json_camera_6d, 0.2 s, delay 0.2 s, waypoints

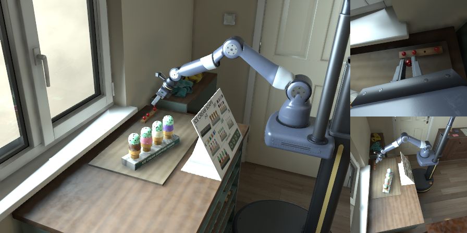R -116 -82 1911, -58 66 48, 25 -43 87, 18. Base. Camera 900, 2 -90 -44
{"arm": {"position": [-0.116, -0.082, 1.911], "rotation": [-0.778, -0.622, -0.083, 0.247, -0.425, 0.871], "gripper": 0.018}, "base": [0.000, 0.000, 0.000]}

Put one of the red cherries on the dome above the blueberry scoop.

{"arm": {"position": [-0.085, -0.076, 1.815], "rotation": [-0.799, -0.582, -0.147, 0.153, -0.435, 0.887], "gripper": 0.016}, "base": [0.000, -0.001, 0.000]}
